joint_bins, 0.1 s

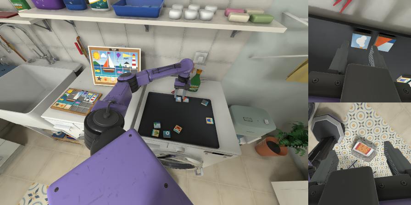R joints 151 -6 -92 82 77 -130 -38, 258 -561 464, 0 0 -100, 0 -100 0, 94. L joints 64 51 118 78 -54 -122 107, 546 323 44, -16 -13 -98, 66 -75 -1, 43. Torso joints 750. Base. Head 50 52. Camera 98 57 609, 39 47 -79, 77 -64 0

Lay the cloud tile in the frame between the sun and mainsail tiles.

128 128 128 128 128 128 128 255 127 128 128 127 126 130 126 118 128 128 128 128 128 128
